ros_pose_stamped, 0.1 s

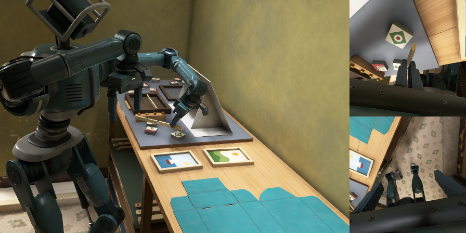R 398 -123 1175, 0 0 -100, 0 -100 0, 110. L 324 333 956, -45 -5 -89, 11 -99 0, 5. Base. Camera 997 -947 1590, -43 82 -38, 87 49 8
right_pose: {position: {x: 0.3980, y: -0.1233, z: 1.1755}, orientation: {x: -1.000, y: 0.001, z: 0.000, w: 0.000}}
right_gripper: {position: 0.1100}
left_pose: {position: {x: 0.3238, y: 0.3328, z: 0.9561}, orientation: {x: 0.970, y: 0.055, z: -0.235, w: 0.015}}
left_gripper: {position: 0.0049}
base: {forward: 0.0000, left: 0.0000, turn_left: 0.000}

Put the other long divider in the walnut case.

right_pose: {position: {x: 0.3978, y: -0.1245, z: 1.1754}, orientation: {x: -1.000, y: 0.001, z: 0.000, w: 0.001}}
left_pose: {position: {x: 0.3236, y: 0.3318, z: 0.9567}, orientation: {x: 0.970, y: 0.055, z: -0.235, w: 0.015}}
left_gripper: {position: 0.0000}
base: {forward: -0.0195, left: 0.0168, turn_left: 0.095}
